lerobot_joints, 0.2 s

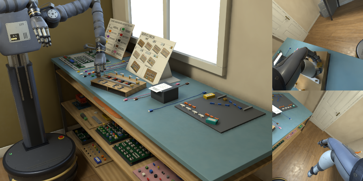R joints 113 8 -86 108 77 -96 99, 435 73 1168, 0 0 -100, 100 0 0, 96, tips 15 -12 123, 21 106 124, 4 106 125, -13 107 122, -28 104 102. L joints 36 107 -86 122 -56 9 121, 299 415 863, 0 1 -100, -82 57 0, 15, tips 15 -29 125, 24 -60 126, 6 -59 126, -10 -41 66, -22 -39 60. Torso joints 728. Base. Camera 2042 -324 1544, -79 46 -40, 52 85 -5
{"right_j1.pos": 113.0, "right_j2.pos": 7.8, "right_j3.pos": -85.9, "right_j4.pos": 108.4, "right_j5.pos": 77.5, "right_j6.pos": -96.3, "right_j7.pos": 99.4, "right_grip.pos": 100, "right_thumb_x.pos": 14.9, "right_thumb_y.pos": -12.1, "right_thumb_z.pos": 123.1, "right_index_x.pos": 21.1, "right_index_y.pos": 105.7, "right_index_z.pos": 124.2, "right_middle_x.pos": 3.9, "right_middle_y.pos": 106.3, "right_middle_z.pos": 125.3, "right_ring_x.pos": -12.6, "right_ring_y.pos": 106.7, "right_ring_z.pos": 121.6, "right_little_x.pos": -28.2, "right_little_y.pos": 104.4, "right_little_z.pos": 102.2, "left_j1.pos": 36.3, "left_j2.pos": 107.1, "left_j3.pos": -85.9, "left_j4.pos": 122.0, "left_j5.pos": -56.1, "left_j6.pos": 9.0, "left_j7.pos": 120.8, "left_grip.pos": 16, "left_thumb_x.pos": 14.6, "left_thumb_y.pos": -29.3, "left_thumb_z.pos": 124.6, "left_index_x.pos": 24.2, "left_index_y.pos": -60.5, "left_index_z.pos": 125.7, "left_middle_x.pos": 6.5, "left_middle_y.pos": -59.0, "left_middle_z.pos": 125.8, "left_ring_x.pos": -10.1, "left_ring_y.pos": -40.6, "left_ring_z.pos": 66.2, "left_little_x.pos": -21.6, "left_little_y.pos": -38.9, "left_little_z.pos": 59.6, "t1.pos": 727.7, "forward.pos": 0.0, "left.pos": 0.0, "turn_left.pos": 0.0}

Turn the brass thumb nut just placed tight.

{"right_j1.pos": 113.0, "right_j2.pos": 7.9, "right_j3.pos": -85.9, "right_j4.pos": 108.4, "right_j5.pos": 77.4, "right_j6.pos": -96.3, "right_j7.pos": 99.3, "right_grip.pos": 100, "right_thumb_x.pos": 14.9, "right_thumb_y.pos": -12.0, "right_thumb_z.pos": 123.1, "right_index_x.pos": 21.1, "right_index_y.pos": 105.6, "right_index_z.pos": 124.3, "right_middle_x.pos": 3.9, "right_middle_y.pos": 106.3, "right_middle_z.pos": 125.3, "right_ring_x.pos": -12.6, "right_ring_y.pos": 106.7, "right_ring_z.pos": 121.6, "right_little_x.pos": -28.2, "right_little_y.pos": 104.3, "right_little_z.pos": 102.2, "left_j1.pos": 39.0, "left_j2.pos": 106.9, "left_j3.pos": -87.6, "left_j4.pos": 121.4, "left_j5.pos": -54.8, "left_j6.pos": 11.2, "left_j7.pos": 117.8, "left_grip.pos": 0, "left_thumb_x.pos": 17.6, "left_thumb_y.pos": -52.3, "left_thumb_z.pos": 117.6, "left_index_x.pos": 22.2, "left_index_y.pos": -51.5, "left_index_z.pos": 122.7, "left_middle_x.pos": 5.5, "left_middle_y.pos": -52.0, "left_middle_z.pos": 121.8, "left_ring_x.pos": -10.2, "left_ring_y.pos": -40.6, "left_ring_z.pos": 63.3, "left_little_x.pos": -20.7, "left_little_y.pos": -38.9, "left_little_z.pos": 56.7, "t1.pos": 727.6, "forward.pos": -0.3, "left.pos": 0.0, "turn_left.pos": 0.0}
